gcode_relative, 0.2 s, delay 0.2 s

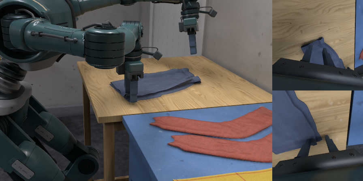R 352 -124 820, 1 0 -100, 31 -95 0, 50. L 585 115 914, 13 -22 -97, -24 -95 19, 34. Base. Camera 357 -1168 1212, 1 94 -34, 100 0 2

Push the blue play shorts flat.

T1 G91 G1 X3.7 Y-8.8 Z6.2 A0.0 B0.0 C0.0 S49.7
